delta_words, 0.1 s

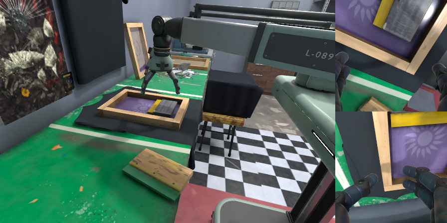R -80 265 917, -28 96 -4, -25 -11 -96, 37, tips 0 -29 145, 12 25 146, -12 25 146. L -18 263 680, -1 100 6, 99 0 14, 126, tips 0 73 145, 12 -72 147, -12 -72 147. Camera 414, 2 47 89, 100 -4 0

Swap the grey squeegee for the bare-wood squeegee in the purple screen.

R left 21 down 26 away 8 cw 1 tipleft 3 open 6t500499501i500505501m500505501 L right 7 down 25 away 60 tipaway 1 cw 12t500501500i500500500m500500500
